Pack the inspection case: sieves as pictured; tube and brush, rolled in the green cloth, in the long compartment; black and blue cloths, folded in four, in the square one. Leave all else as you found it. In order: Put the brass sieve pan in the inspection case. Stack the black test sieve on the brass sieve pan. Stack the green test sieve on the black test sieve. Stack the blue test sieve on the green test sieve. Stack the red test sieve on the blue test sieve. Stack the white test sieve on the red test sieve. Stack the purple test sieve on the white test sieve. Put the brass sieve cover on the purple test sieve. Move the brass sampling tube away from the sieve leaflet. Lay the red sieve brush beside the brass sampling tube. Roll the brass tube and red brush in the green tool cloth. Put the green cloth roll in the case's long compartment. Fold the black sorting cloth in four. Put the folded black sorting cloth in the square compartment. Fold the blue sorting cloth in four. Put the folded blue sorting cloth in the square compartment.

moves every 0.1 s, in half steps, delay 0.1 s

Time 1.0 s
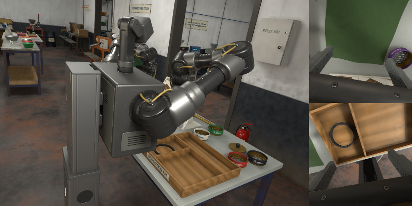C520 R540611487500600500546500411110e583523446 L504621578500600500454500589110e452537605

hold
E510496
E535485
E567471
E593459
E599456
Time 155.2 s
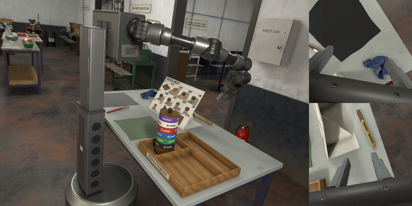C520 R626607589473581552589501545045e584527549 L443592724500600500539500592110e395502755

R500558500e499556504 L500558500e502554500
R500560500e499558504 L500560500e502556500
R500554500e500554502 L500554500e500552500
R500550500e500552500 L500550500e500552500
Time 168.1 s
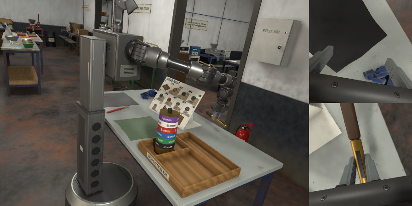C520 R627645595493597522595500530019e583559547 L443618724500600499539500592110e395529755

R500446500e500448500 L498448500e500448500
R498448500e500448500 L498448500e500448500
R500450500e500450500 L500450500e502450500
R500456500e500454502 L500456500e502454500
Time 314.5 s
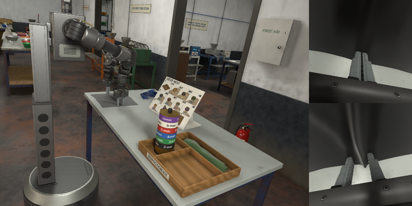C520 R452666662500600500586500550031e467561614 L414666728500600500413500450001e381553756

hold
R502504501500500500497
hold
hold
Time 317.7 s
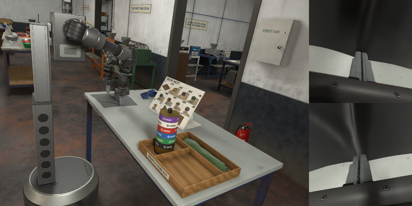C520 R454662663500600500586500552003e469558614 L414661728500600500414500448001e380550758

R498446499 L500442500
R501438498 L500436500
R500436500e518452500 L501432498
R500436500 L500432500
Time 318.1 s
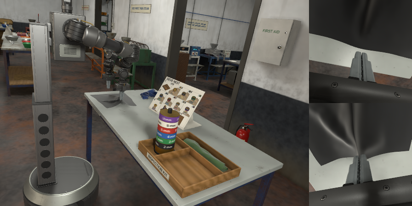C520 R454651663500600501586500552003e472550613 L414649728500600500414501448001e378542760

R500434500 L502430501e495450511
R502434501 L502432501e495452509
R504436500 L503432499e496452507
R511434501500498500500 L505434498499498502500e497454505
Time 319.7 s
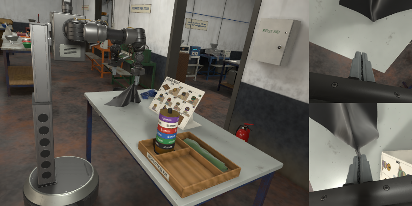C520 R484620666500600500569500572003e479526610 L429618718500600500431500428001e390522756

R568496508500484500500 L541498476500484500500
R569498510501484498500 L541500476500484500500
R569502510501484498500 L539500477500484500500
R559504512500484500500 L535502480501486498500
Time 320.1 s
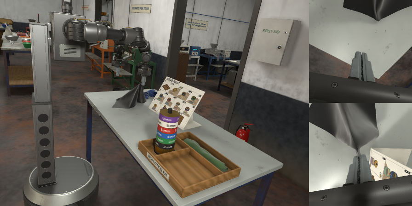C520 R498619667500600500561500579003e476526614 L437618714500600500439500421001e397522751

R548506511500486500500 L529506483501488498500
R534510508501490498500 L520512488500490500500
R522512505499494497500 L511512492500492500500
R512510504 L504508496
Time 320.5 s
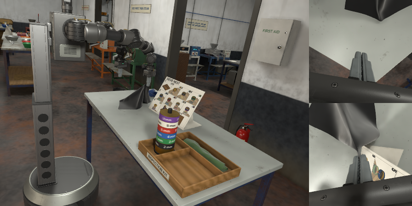C520 R505621669500600500556500583003e472529620 L441619711500600500444500417001e401524748

hold
hold
hold
L500500500
hold
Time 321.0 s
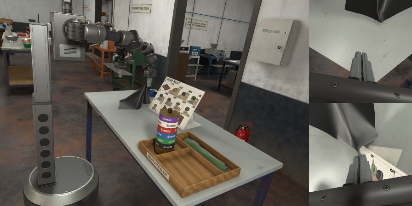C520 R506622669500600500555500583003e470532622 L442620711500600500445500416001e402524748

hold
R498498499
hold
hold
hold
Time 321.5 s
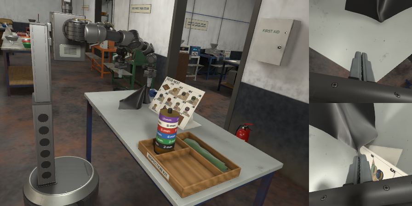C520 R506622669500600500555500583003e470531622 L442620711500600500445500416001e402524748

hold
hold
hold
L502514487500496500507
L507530472500492500514
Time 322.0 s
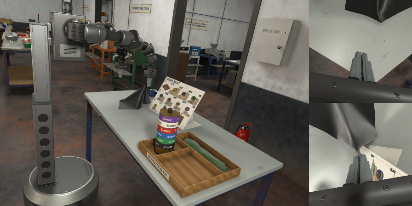C520 R506622669500600500555500583003e470531622 L442620711500600500445500416001e402524748

R501500498 L513550453500486500500e538534465
L519562440500482500511
L522574430500480500500
L522578426500478500511
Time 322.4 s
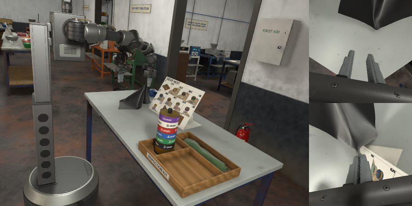C520 R506622669500600500555500583003e470531622 L445632700500600500456500410026e410534739

L522578426501478498500
L520578429501478498508
L516580437500480500500
L516578447500484500500
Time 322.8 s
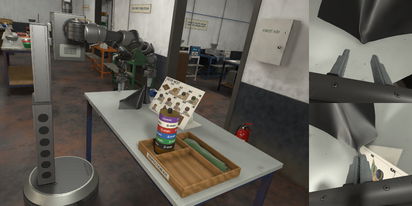C520 R506622669500600500555500583003e470531622 L449648686500600500469500405045e417547727

L509574464498490499500
L504564484499496497500
L500552496
L500538500501500498500
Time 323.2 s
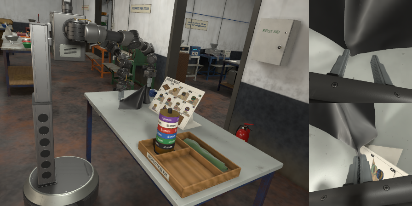C520 R506622669500600500555500583003e470531622 L450660682500600500474500404045e418555721

L500528500
L500520500
L500516500
L500512500
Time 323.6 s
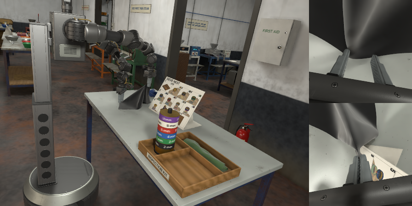C520 R506622669500600500555500583003e470531622 L450665682500600500473500404045e417560718

L500510500
L500506500
hold
hold
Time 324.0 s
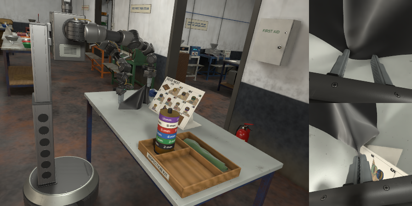C520 R506621669500600500555500583003e470531622 L451666682500600500473500404045e417561718

hold
hold
hold
hold
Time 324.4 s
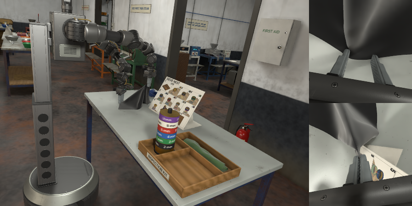C520 R506622669500600500555500583003e470531622 L451666682500600500473500404045e417561718

hold
hold
L500504500500500500497
hold
hold
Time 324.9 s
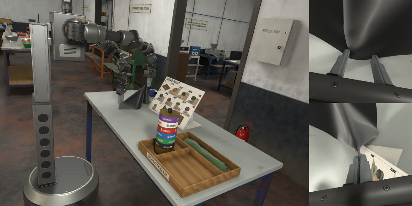C520 R506622669500600500555500583003e470531622 L451666682501600500473500404045e417561718

L498504499499500502497
hold
hold
hold
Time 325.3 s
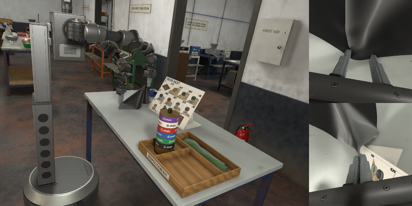C520 R506622669500600500555500583003e470531622 L451666682500600500473500404040e417561718

L497504501500500500497
L497504501500500500496
hold
hold
L500504500499500502497
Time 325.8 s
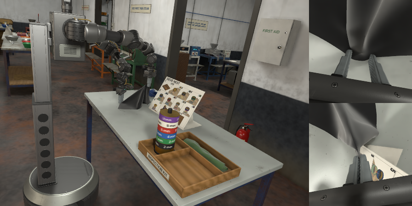C520 R506622669500600500555500583003e470531622 L451666682501600500473500404036e417561718

hold
hold
L498504499500500500496
hold
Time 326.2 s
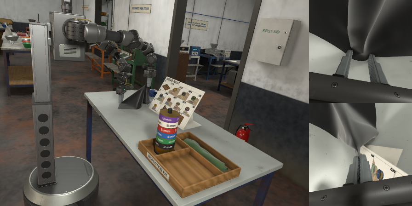C520 R506621669500600500555500583003e470531622 L451666682500600500473500404033e417561718

hold
L498504499499500502496
hold
hold
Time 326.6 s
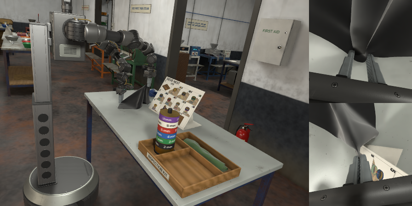C520 R506622669500600500555500583003e470531622 L451666682500600500473500404026e417561718

L499504502500500500495
hold
hold
L497504501500500500496
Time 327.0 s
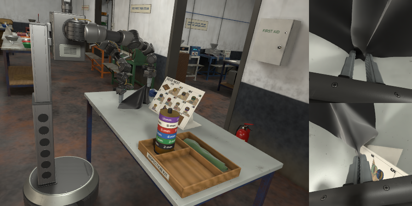C520 R506622669500600500555500583003e470531622 L451666682500600500473500404022e417561718

hold
hold
hold
hold
L500504500499500502496
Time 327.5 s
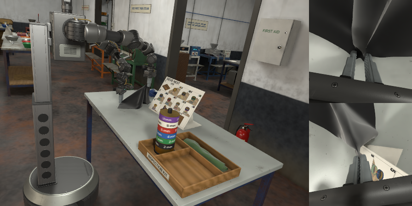C520 R506622669500600500555500583003e470531622 L451666682501600500473500404018e417561718

hold
L500504500500500500497
hold
hold
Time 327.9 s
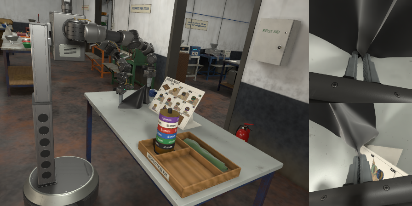C520 R506621669500600500555500583003e470531622 L451666682500600500473500404012e417561718

hold
L497504501499500502497
hold
L499504502500500500497
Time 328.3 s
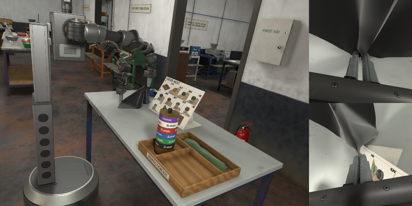C520 R506622669500600500555500583003e470531622 L451666682500600500473500404009e417561718

hold
L499504502500500500495
hold
hold
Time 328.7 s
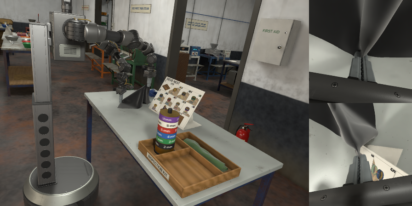C520 R506622669500600500555500583003e470531622 L451666682501600500473500404002e417561718

L498504499
hold
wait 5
L496498500
L492492503
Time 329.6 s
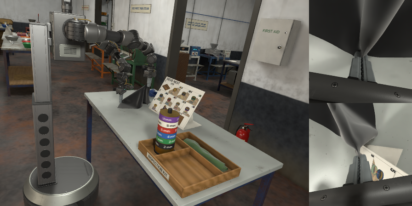C520 R506622669500600500555500583003e470531622 L450666682500600500473500404002e417561718

L491482504500502500500
L488472505
L484464505500504500500
L480460508
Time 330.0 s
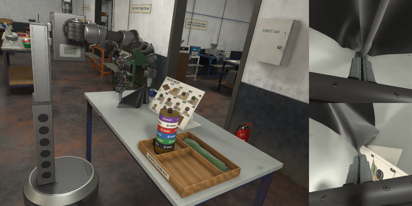C520 R506622669500600500555500583003e470531622 L449662682501600500472500404002e417559721

L479454510500506500500
L477454515501506503500
L477454520502508501500
L475454523500508500500e490460533
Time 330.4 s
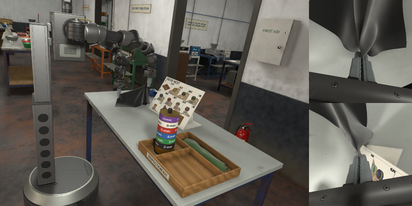C520 R506622669500600500555500583003e470531622 L444654685500600500469500405002e415553727

L475456523500510500500
L476458526499510502500
L478460525499510502500
L482458527500510500500
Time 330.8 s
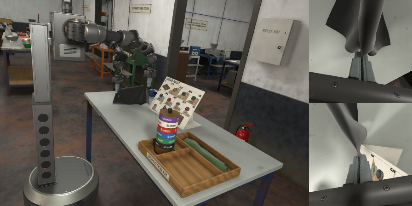C520 R506622669500600500555500583003e470531622 L440645689500600500463500407002e413546733

L486458529500510500500
L491460531500510500500
L495462536501510503500
L500462536501510503500
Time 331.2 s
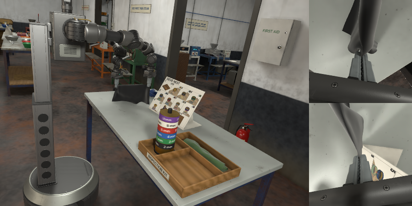C520 R506622669500600500555500583003e470531622 L438636696501600500456500410002e408537741

L505462538499510502500
L510464539500510500500
L512466542500510500500
L511466539502508501500
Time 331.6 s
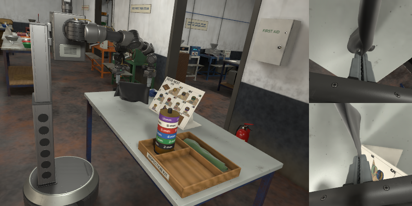C520 R505622669500600500555500583003e470531622 L439630702500600500451500413002e406533744

L511468537500508500500
L510474530500506500500
L507480526500506500500
L503484520502504501500
